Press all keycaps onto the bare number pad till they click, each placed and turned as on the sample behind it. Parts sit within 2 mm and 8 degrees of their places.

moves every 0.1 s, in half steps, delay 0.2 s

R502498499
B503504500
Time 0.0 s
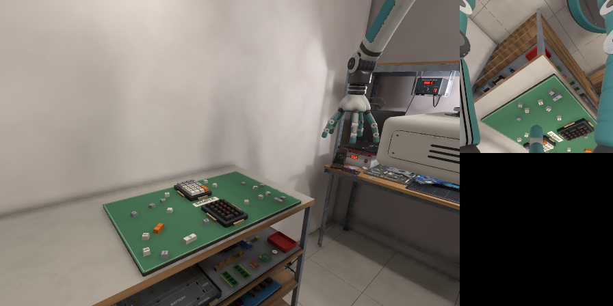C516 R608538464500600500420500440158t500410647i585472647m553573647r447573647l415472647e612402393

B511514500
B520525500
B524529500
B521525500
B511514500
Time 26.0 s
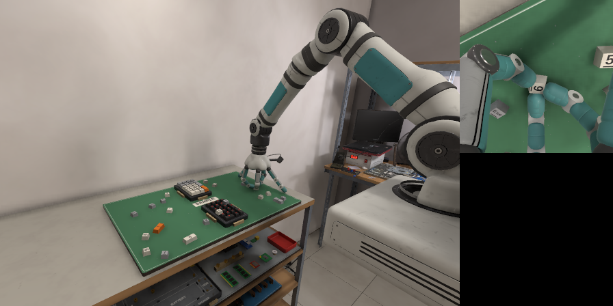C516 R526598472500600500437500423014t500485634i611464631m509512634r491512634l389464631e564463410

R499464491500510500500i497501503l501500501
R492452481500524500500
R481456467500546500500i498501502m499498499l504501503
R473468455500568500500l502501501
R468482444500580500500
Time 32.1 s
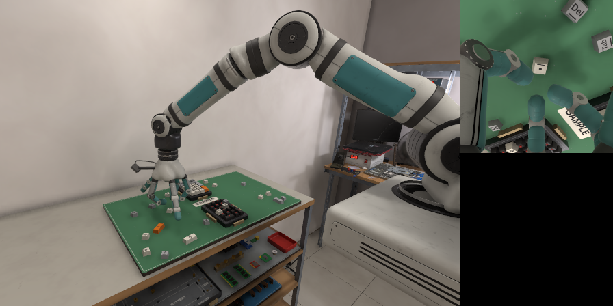C516 R451591418500600500573500569023t500481633i613464629m512516633r489516633l388464630e530474383

R501526504l498499498
R499532506
R500528503
R503518500l499500499
R503510498t500502500m499499500r501498500
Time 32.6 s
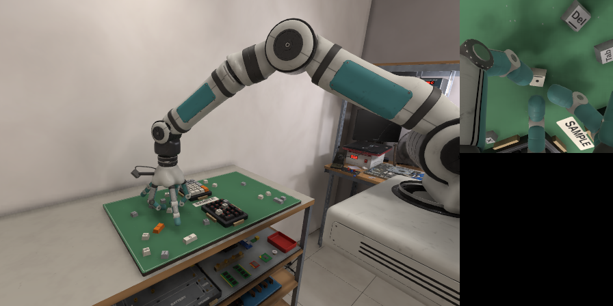C516 R450595419500600500573500569023t500481633i613464629m512516633r489516633l388464630e529477384

Rt500505500m497496500r503496500
R503500500
Rt500505500m497496500r503496500
Rm497496500r503495500
Rt500501499i499500501m499499499r501498499
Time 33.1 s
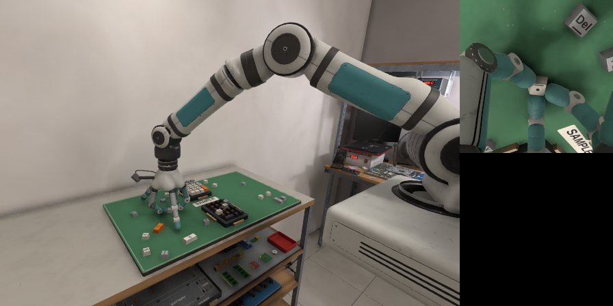C516 R450599419500600500573500569015t500485633i613464629m510513633r491513633l389464631e528479385

R502498499t500502497i496501504m498498497r501498497l501500501
R502492499i494502505l503501502
R503480498500498500500i495501504l503501503
R513462498500488500500t500502499m499499499l503501502
R525452497500474500500i496501503l505501504
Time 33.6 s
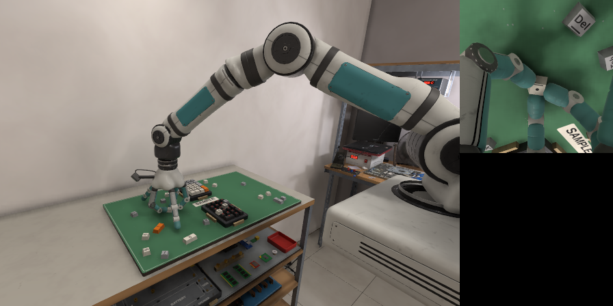C516 R450598419500600500573500569015t500485632i609465633m509512633r491512633l391465633e528479384

R543456494500452500500i495502504l504501503
R562468490500430500500l504501503
R574480490500414500500
R581486489500406500500
R584492490499404498500l502501501
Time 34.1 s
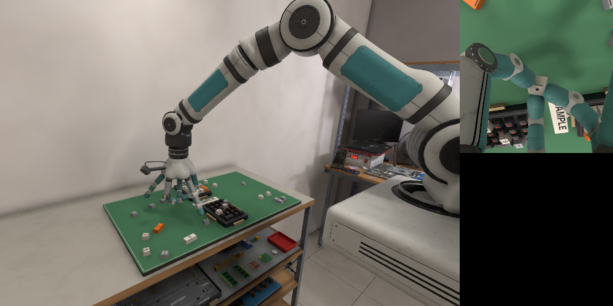C516 R458589418500600500544500590015t500485633i603466637m509512633r491512633l396466636e535467382

R582496488500404497500
R582498488502402499500
R584500487500402500500
R584502487499404498500
R582504488500404497500
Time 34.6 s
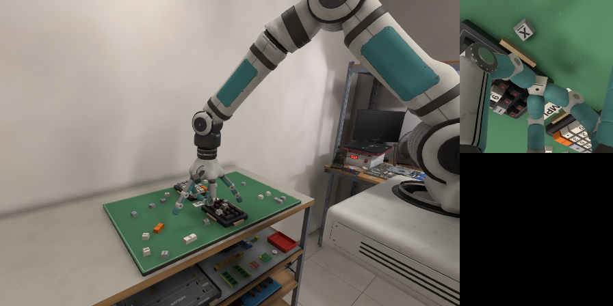C516 R482587415499600501448499586015t500485633i602467638m509512633r491512633l399467638e547455380

R576506490500410497500
R567506491500420500500
R549504492500442500500
R531500495499464498500
R515500497499482498500
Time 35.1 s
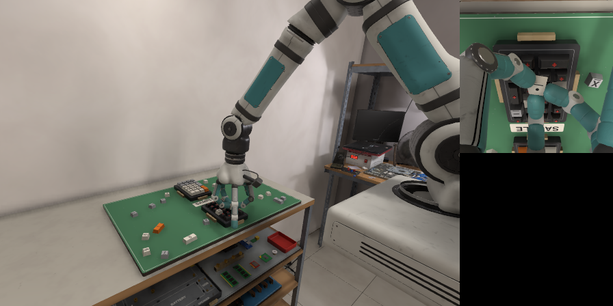C516 R501589412499600500403499526015t500485633i602467638m509512633r491512633l398467638e557447378

hold
Rt500503498i499500500r502499499
hold
hold
R503508500500496500500
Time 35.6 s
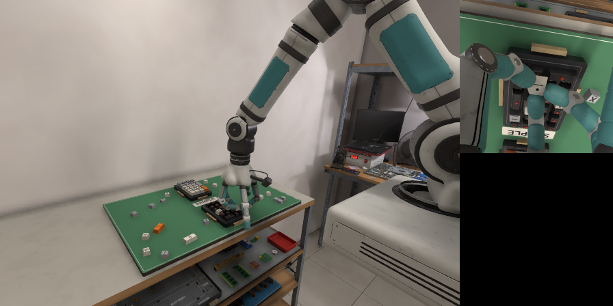C516 R505589411500600500400500509015t500485633i602467638m509513633r491512633l398467638e558446378

R503518500500494500500t500502499m499498499
R503518500501496502500t500501500m500499500r500499500
R502512499t500499500m500501500r499500500
R503506498r499501500
Rt500498500m501501500
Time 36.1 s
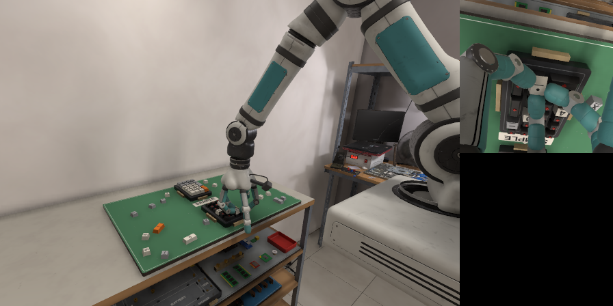C516 R505592411500600500400500506015t500485633i601467638m509513633r491513633l398467638e557448379

Rt500498500m501501500r499502500
Rt500497500i502499498m502502500r499503500l497499498
R498490501i507498495r499502500l493498495
R496484501501500504500i509497494l492497494
R483486500500500514500i508497494l492498494
